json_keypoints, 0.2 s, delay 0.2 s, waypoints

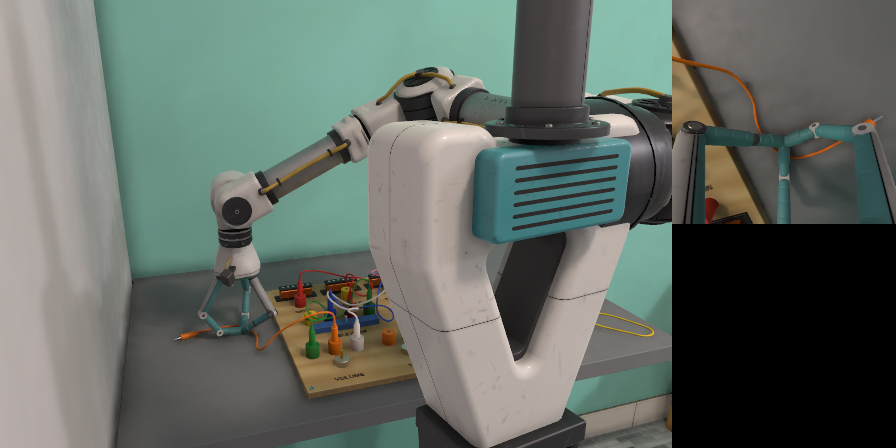R 580 98 -20, 0 0 -100, 83 55 0, 0, tips 0 -5 167, 5 3 168, -5 3 168. Base. Camera -316 320 516, 86 -40 -31, -43 -90 -1
{"arm": {"points": [580.1, 98.1, 99.6, 571.3, 92.9, -20.4, 587.9, 104.0, -20.4], "thumb": [0.0, -4.6, 167.4], "index": [4.7, 2.9, 167.7], "middle": [-4.7, 2.9, 168.2]}, "base": [0.0, 0.0, 0.000]}

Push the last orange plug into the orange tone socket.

{"arm": {"points": [581.8, 97.2, 107.6, 573.1, 92.1, -12.4, 589.7, 103.1, -12.4], "thumb": [0.0, 0.0, 165.2], "index": [-1.1, -0.8, 164.6], "middle": [1.2, -0.7, 165.1]}, "base": [0.0, -0.3, 0.000]}
